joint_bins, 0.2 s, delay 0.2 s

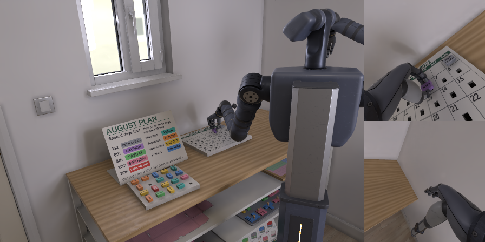R joints 108 18 -72 77 -110 97 -126, 614 -55 517, 0 0 -100, 100 0 0, 96, tips 15 -12 123, 21 106 124, 4 106 125, -13 107 122, -28 104 102. L joints 27 15 24 73 -19 -68 32, 579 548 55, 4 5 -100, -53 -84 -7, 18, tips 15 -30 124, 23 -63 126, 7 -62 126, -10 -43 56, -22 -42 51. Torso joints 765. Base. Camera -1073 45 745, 86 39 -34, 39 -92 -6

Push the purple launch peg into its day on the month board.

128 128 128 128 128 128 128 255 128 128 128 128 128 128 128 128 128 128 128 128 128 128 128 128 128 128 128 128 128 128 6 128 129 129 128 128 128 128 128 128 128 128 128 128 128 128 128 128 128 128
